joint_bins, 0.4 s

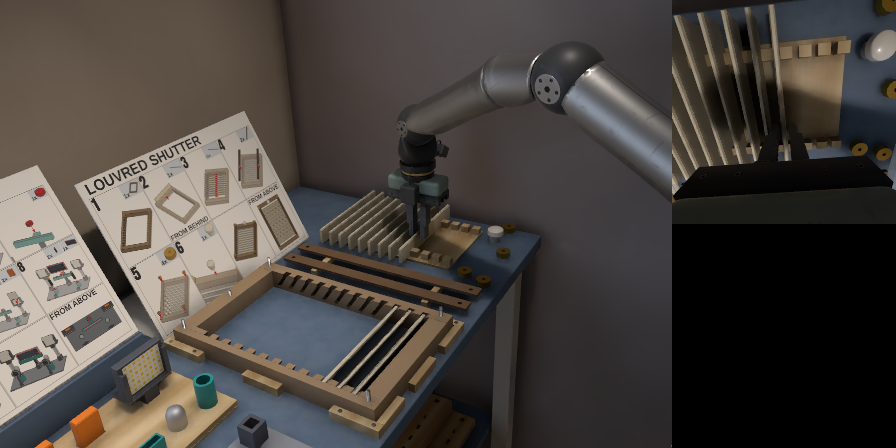R joints 16 55 -8 64 8 61 66, 666 -226 842, 0 1 -100, -100 0 0, 14. Torso joints 473. Base. Camera 118 818 1459, 52 -72 -45, -83 -55 -8

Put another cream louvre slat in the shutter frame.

128 128 128 128 128 128 128 0 128 128 128 128
